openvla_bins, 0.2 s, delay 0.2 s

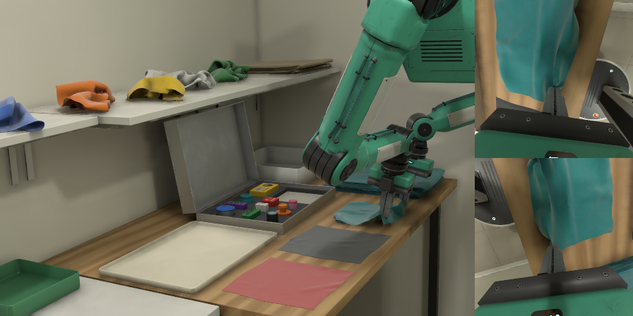R 487 110 1947, -16 95 25, -84 -27 48, 2. L 399 145 1811, -10 92 38, 84 28 -46, 2. Base. Camera 585, -4 -98 -21

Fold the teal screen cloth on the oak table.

127 133 130 123 130 120 0 127 133 130 123 130 118 0 128 128 128
